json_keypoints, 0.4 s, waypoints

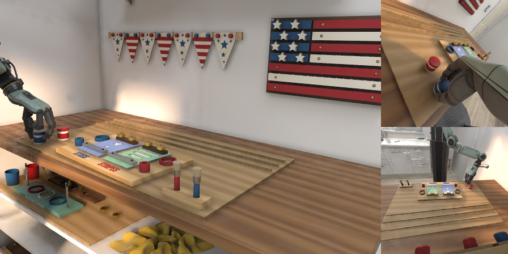R 254 474 44, 0 0 -100, 81 -59 0, 35, tips 20 28 149, 31 82 150, 8 82 150, -14 48 80. Base. Camera 192 -825 380, 45 86 -24, 89 -45 2
{"arm": {"points": [254.5, 473.1, 163.9, 232.0, 489.7, 44.1, 276.5, 457.5, 43.8], "thumb": [19.5, 28.3, 149.0], "index": [30.8, 82.3, 149.9], "middle": [8.5, 82.4, 150.0], "ring": [-13.5, 48.2, 80.2]}, "base": [0.0, 0.0, 0.000]}

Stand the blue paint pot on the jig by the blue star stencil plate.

{"arm": {"points": [254.5, 473.0, 163.8, 238.5, 484.9, 43.9, 270.0, 462.1, 43.7], "thumb": [20.4, 38.2, 146.9], "index": [29.9, 77.8, 149.0], "middle": [8.0, 79.2, 149.1], "ring": [-13.5, 48.2, 76.2]}, "base": [-0.1, 0.0, 0.000]}
